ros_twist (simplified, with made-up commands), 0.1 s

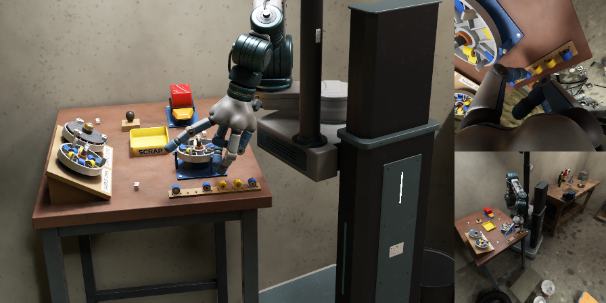R -99 440 65, 6 31 -95, -96 27 3, 24, tips 0 -22 158, -23 0 99, 0 21 158, -123 0 138. Base. Camera -1363 1110 714, 81 -44 -40, -49 -87 -3

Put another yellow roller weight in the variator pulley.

twist: {linear: {x: -0.037, y: -0.004, z: -0.085}, angular: {x: 0.02, y: -0.10, z: -0.19}}
gripper: {position: 0.024}
thumb: {thumb_x: 0.000, thumb_y: 0.000, thumb_z: 0.000}
index: {index_x: 0.000, index_y: 0.000, index_z: 0.000}
middle: {middle_x: 0.000, middle_y: 0.000, middle_z: 0.000}
ring: {ring_x: 0.000, ring_y: 0.000, ring_z: 0.000}
cmd_vel: {linear: {x: 0.000, y: 0.000}, angular: {z: 0.00}}
